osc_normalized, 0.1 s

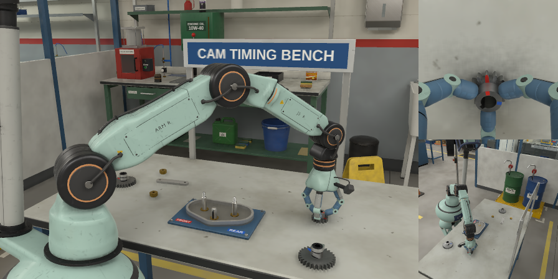R 537 -317 16, -1 1 -100, -65 76 1, 26, tips 0 -21 133, 18 11 133, -18 10 133. Base. Camera -507 -695 581, 77 57 -29, 59 -80 -2

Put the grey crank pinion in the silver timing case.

[0.000, 0.000, 0.000, 0.000, 0.000, 0.000, 0.88, 0.000, 0.014, -0.010, -0.022, -0.012, -0.015, 0.021, -0.012, -0.015, 0.000, 0.000, 0.000]
